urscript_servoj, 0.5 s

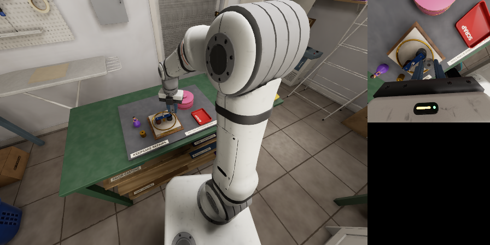R joints -22 12 113 0 55 -144, 469 170 127, -1 0 -100, -24 -97 0, 26. Torso joints 428. Camera -1 144 603, 62 -5 -78, -7 -100 0
servoj([-0.3912, 0.2081, 1.9758, 0.0081, 0.9627, -2.5109])
rq_move(195)
set_torso([0.428])

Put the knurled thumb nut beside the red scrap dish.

servoj([-0.3123, 0.2174, 2.0465, 0.0031, 0.8850, -2.2248])
rq_move(208)
